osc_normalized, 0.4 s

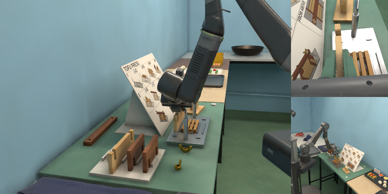R 362 -389 88, -37 -71 -60, -89 46 0, 11. Base. Camera 698 679 438, -17 -95 -26, -98 19 -3

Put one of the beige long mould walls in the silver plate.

[-0.003, 0.002, -0.061, 0.000, 0.000, 0.000, 1.00, 0.000, 0.000, 0.000]
